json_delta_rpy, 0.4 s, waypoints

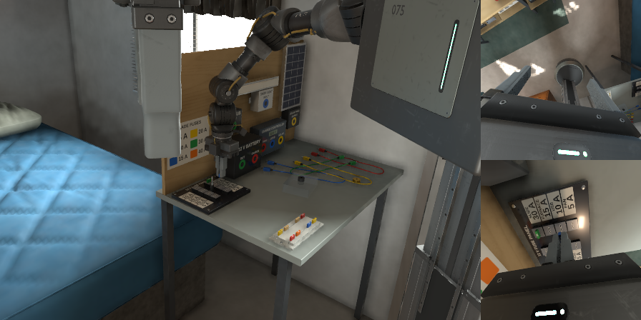R 298 -647 878, 0 1 -100, -60 80 1, 4. L 564 290 1371, 0 0 -100, 0 -100 0, 110. Base. Camera 581 582 1453, -25 -89 -38, -97 25 5

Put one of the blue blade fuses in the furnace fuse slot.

{"right": {"position": {"x": 15.2, "y": -22.1, "z": -27.5}, "rotation": {"roll": -0.4, "pitch": 0.0, "yaw": 0.0}, "grip": 0.00}, "left": {"position": {"x": 0.2, "y": 0.1, "z": -0.1}}}
